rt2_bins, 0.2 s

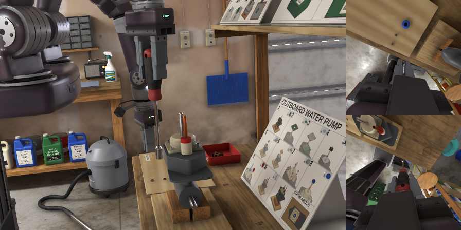R 330 -306 432, -2 0 -100, 58 -82 -1, 32. L 333 100 149, 2 0 -100, 27 -96 1, 9. Base. Camera 267 -1110 533, 12 97 -23, 99 -14 -7

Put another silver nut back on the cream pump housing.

0 128 128 128 128 128 128 193 131 121 162 128 128 128 255 128 128 128
